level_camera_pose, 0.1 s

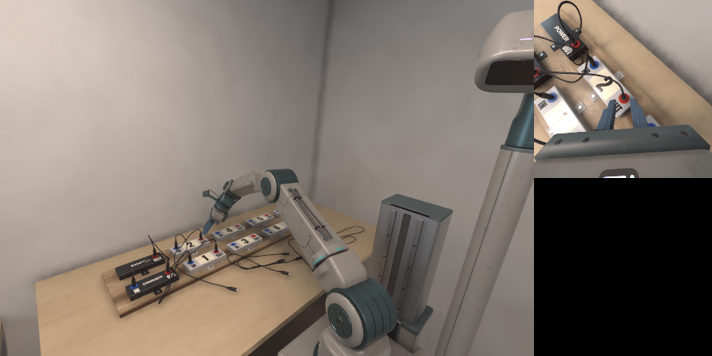R -246 559 998, -54 84 -5, -10 -1 99, 26. Base. Camera 646, 1 30 96, 100 -4 0
R439640499446584495490499599026 B500500500

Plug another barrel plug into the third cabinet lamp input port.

R441634498457590497493499600026
